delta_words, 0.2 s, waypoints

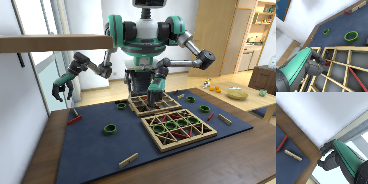R -381 309 632, -6 100 -5, -81 -8 -59, 19, tips 15 30 124, 24 64 125, 6 64 126, -10 40 66, -21 40 59. L 72 338 614, -1 99 -10, 44 10 89, 0, tips 15 -39 124, 24 -53 126, 6 -53 125, -10 -43 56, -22 -41 51. Base. Camera 384, 0 40 92, 100 1 0

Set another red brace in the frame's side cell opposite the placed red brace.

R up 1 tipaway 0 open 1t500500500i500500500m500500499r500500500l500500500 L down 8 tipright 1t502479491i497512495m500509496r500500500l500500500 B500500500
